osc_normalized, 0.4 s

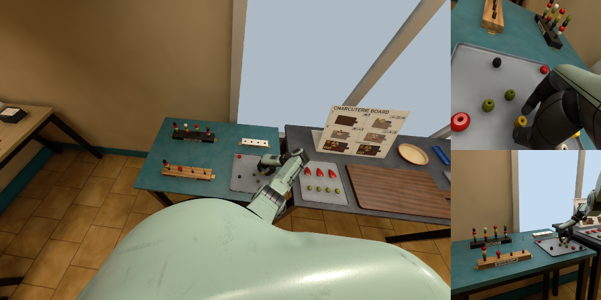R 437 -397 31, -8 12 -99, 83 55 0, 11, tips 20 35 148, 21 78 150, 8 52 89, -13 49 79. Base. Camera 97 -25 927, 53 -19 -83, -34 -94 0

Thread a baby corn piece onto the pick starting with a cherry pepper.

[0.003, -0.003, -0.028, 0.000, 0.000, 0.000, 0.81, -0.008, -0.020, 0.007, -0.004, 0.015, 0.006, 0.000, 0.006, 0.013, 0.000, -0.001, 0.012, 0.000, 0.000, 0.000]
